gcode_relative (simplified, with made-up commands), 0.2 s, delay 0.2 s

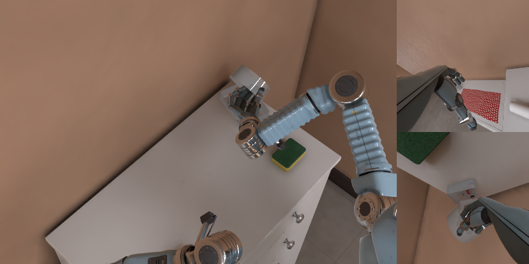R 285 -669 142, -50 -80 34, 36 -55 -76, 3, tips 17 75 125, 25 94 126, 6 94 126, -11 90 121, -28 95 106. L 620 -4 348, 0 0 -100, -100 0 0, 108, tips 16 -23 126, 25 -155 127, 6 -155 127, -11 -156 122, -28 -156 103. Camera 526 441 1526, -3 -57 -82, -100 3 2

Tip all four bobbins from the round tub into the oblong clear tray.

T1 G91 G1 X2.1 Y1.8 Z1.9 A1.0 B-1.2 C0.5 S0.0
